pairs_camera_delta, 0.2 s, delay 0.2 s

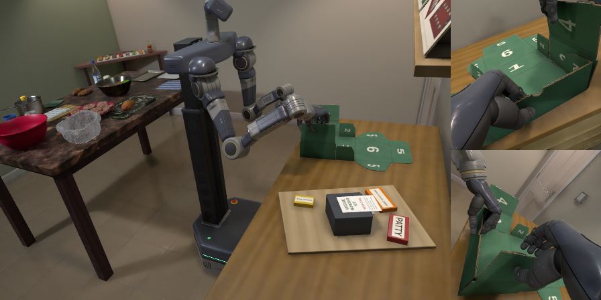R 381 -100 1340, 33 67 67, 59 -70 40, 33, tips 16 24 124, 21 71 126, 4 71 125, -12 72 122, -27 74 109. L 384 -79 1513, 0 99 11, -86 -5 51, 0, tips 18 -40 124, 22 -52 126, 4 -50 123, -12 -48 120, -27 -47 108. Base. Camera 752, -11 -87 -48

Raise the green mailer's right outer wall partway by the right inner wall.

R: position x=+8 y=-36 z=-27 rotation rx=-0.6 ry=+3.8 rz=+14.3 grip=-1 thumb thumb_x=-1 thumb_y=+1 thumb_z=+0 index index_x=+0 index_y=+0 index_z=+0 middle middle_x=+0 middle_y=+1 middle_z=+1 little little_x=+0 little_y=+0 little_z=+0 | L: position x=+1 y=+12 z=+6 rotation rx=+1.2 ry=-0.4 rz=+0.5 thumb thumb_x=+4 thumb_y=-40 thumb_z=-24 index index_x=-4 index_y=+27 index_z=-14 middle middle_x=+1 middle_y=+8 middle_z=-5 ring ring_x=+1 ring_y=+3 ring_z=-2 little little_x=+0 little_y=+0 little_z=+0
